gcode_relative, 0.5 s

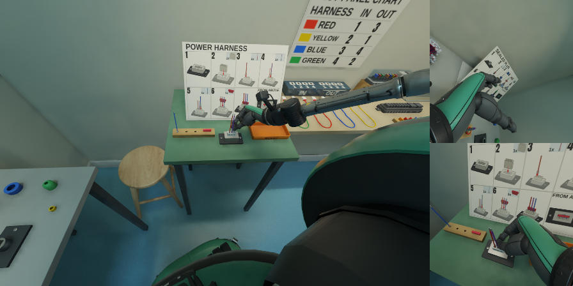R 451 -334 68, 22 57 -79, 91 -42 -5, 0, tips 9 43 124, 18 48 124, 7 44 66, -10 42 59, -21 40 53. L 218 549 264, 90 -42 13, -44 -87 20, 96, tips 15 12 123, 21 -106 124, 4 -106 125, -13 -107 122, -28 -104 102. Base. Head -29 45. Camera 119 -40 500, 53 -34 -78, -48 -87 6

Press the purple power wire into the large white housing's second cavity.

T1 G91 G1 X0.0 Y0.0 Z0.7
T1 M100 (thumb) 0.0 -3.6 0.9
T1 M100 (index) -0.9 6.0 1.9
T1 M100 (middle) 0.0 -0.1 5.3
T1 M100 (ring) 0.1 -1.5 4.1
T1 M100 (little) 0.4 -1.4 5.0
